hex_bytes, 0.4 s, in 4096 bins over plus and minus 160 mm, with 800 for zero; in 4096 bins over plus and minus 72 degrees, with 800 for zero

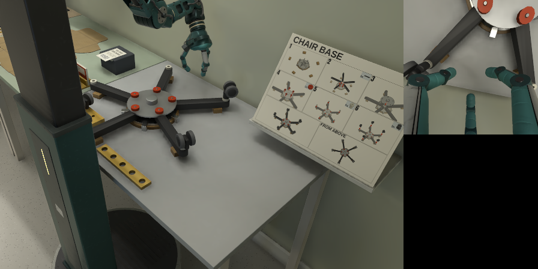R 13 717 1345, 2 100 -2, -47 2 88, 62, tips 0 -39 152, 34 20 153, -34 20 152. Base. Camera 1640, 2 61 79, 100 -4 0

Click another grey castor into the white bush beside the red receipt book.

B42AFB9747ED80CAD793D800800800800800800800800800800800800
